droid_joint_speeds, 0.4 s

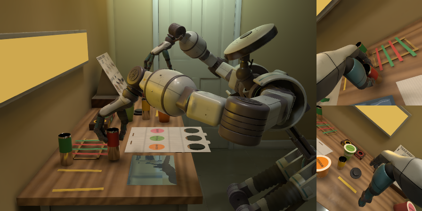R joints 140 86 -64 120 -85 90 -154, 578 -430 1111, 0 0 -100, 98 17 0, 119, tips 21 -14 152, 30 130 154, 6 130 155. L joints 141 62 -92 115 67 -79 63, 760 287 948, 0 0 -100, -99 -15 0, 37, tips 21 -27 153, 34 -85 155, 8 -86 155. Torso joints 249. Base. Camera 578 1408 1359, 0 -97 -25, -100 0 -1

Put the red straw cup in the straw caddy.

[0.02, -0.01, 0.01, -0.01, 0.01, 0.02, 0.00, 0.00, 0.000, 0.000, 0.000, 0.000, 0.000, 0.000, 0.000, 0.000, 0.000, 0.15, -0.41, -0.01, -0.14, 0.09, -0.17, 0.25, 0.81, 0.000, -0.003, 0.000, -0.002, 0.002, -0.002, 0.000, 0.000, 0.000, -0.010, 0.000, 0.000, 0.000]
